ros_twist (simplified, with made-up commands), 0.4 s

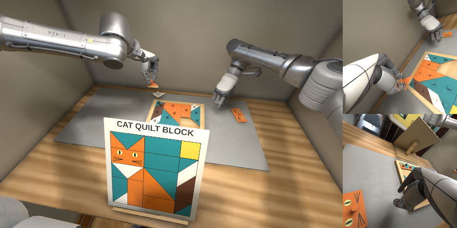R 688 -148 80, 0 1 -100, -80 59 1, 11, tips 15 32 134, 16 70 136, 7 47 78, -11 44 71. L 637 179 219, 0 1 -100, -90 44 0, 1, tips 17 -38 134, 17 -62 135, 7 -48 68, -11 -46 60. Base. Camera 136 14 544, 69 11 -71, 16 -99 0

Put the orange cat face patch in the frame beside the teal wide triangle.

right_twist: {linear: {x: 0.028, y: -0.213, z: -0.029}, angular: {x: -0.01, y: -0.02, z: -0.12}}
right_gripper: {position: 0.011}
right_thumb: {thumb_x: 0.000, thumb_y: 0.000, thumb_z: 0.000}
right_index: {index_x: 0.000, index_y: 0.000, index_z: 0.000}
right_middle: {middle_x: 0.000, middle_y: -0.001, middle_z: 0.005}
right_ring: {ring_x: 0.000, ring_y: 0.000, ring_z: 0.000}
left_twist: {linear: {x: -0.027, y: -0.130, z: -0.040}, angular: {x: 0.01, y: -0.01, z: -1.36}}
left_gripper: {position: 0.000}
left_thumb: {thumb_x: 0.000, thumb_y: 0.000, thumb_z: 0.000}
left_index: {index_x: 0.000, index_y: 0.000, index_z: 0.000}
left_middle: {middle_x: 0.000, middle_y: 0.000, middle_z: 0.000}
left_ring: {ring_x: 0.000, ring_y: 0.000, ring_z: 0.000}
cmd_vel: {linear: {x: 0.000, y: 0.000}, angular: {z: 0.000}}
